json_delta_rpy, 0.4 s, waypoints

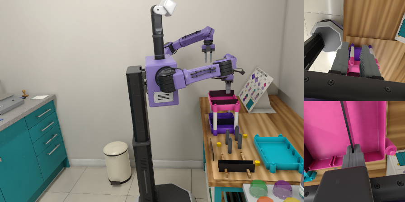R 497 88 1051, -1 0 -100, 19 98 0, 2. L 439 360 1219, 0 0 -100, 96 -28 0, 25. Base. Camera -27 -1362 1550, 0 94 -33, 100 -4 -9

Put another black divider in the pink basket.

{"right": {"position": {"x": 0.3, "y": -0.1, "z": -22.3}, "rotation": {"roll": -0.2, "pitch": -0.2, "yaw": 0.4}, "grip": 0.00}, "left": {"position": {"x": 0.5, "y": -0.9, "z": -0.2}, "rotation": {"roll": 0.1, "pitch": 0.2, "yaw": -0.1}}}
